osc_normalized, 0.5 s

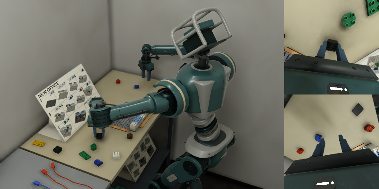R 573 -197 105, 0 -1 -100, -100 10 0, 46. L 397 365 30, 1 1 -100, 69 72 1, 31. Base. Camera -675 1156 1103, 59 -62 -52, -72 -69 1

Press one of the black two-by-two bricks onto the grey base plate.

[0.000, 0.000, 0.000, 0.000, 0.000, 0.000, 0.17, 0.108, -0.587, 0.182, -0.010, 0.002, 0.486, 0.99, 0.000, 0.000, 0.000]
